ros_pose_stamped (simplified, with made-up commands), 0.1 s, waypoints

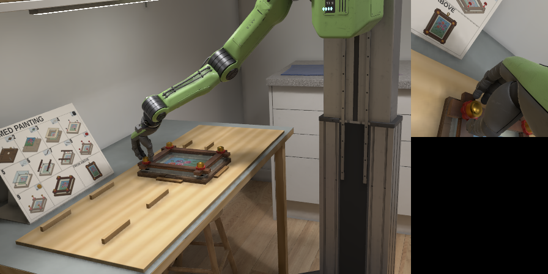R 354 -605 80, -18 3 -98, -17 -99 0, 33, tips 15 23 124, 24 71 125, 6 71 126, -10 40 66. Base. Camera 1536 530 648, -77 -56 -30, -57 82 -7
pose: {position: {x: 0.3540, y: -0.6051, z: 0.0797}, orientation: {x: -0.992, y: 0.085, z: 0.090, w: 0.006}}
gripper: {position: 0.0331}
thumb: {thumb_x: 0.0152, thumb_y: 0.0229, thumb_z: 0.1245}
index: {index_x: 0.0236, index_y: 0.0709, index_z: 0.1254}
middle: {middle_x: 0.0060, middle_y: 0.0710, middle_z: 0.1258}
ring: {ring_x: -0.0098, ring_y: 0.0402, ring_z: 0.0660}
base: {forward: 0.0000, left: 0.0000, turn_left: 0.000}

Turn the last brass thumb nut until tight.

pose: {position: {x: 0.3546, y: -0.6051, z: 0.0792}, orientation: {x: -0.992, y: 0.092, z: 0.088, w: 0.007}}
gripper: {position: 0.0226}
thumb: {thumb_x: 0.0152, thumb_y: 0.0274, thumb_z: 0.1245}
index: {index_x: 0.0236, index_y: 0.0664, index_z: 0.1254}
middle: {middle_x: 0.0060, middle_y: 0.0646, middle_z: 0.1258}
ring: {ring_x: -0.0098, ring_y: 0.0402, ring_z: 0.0661}
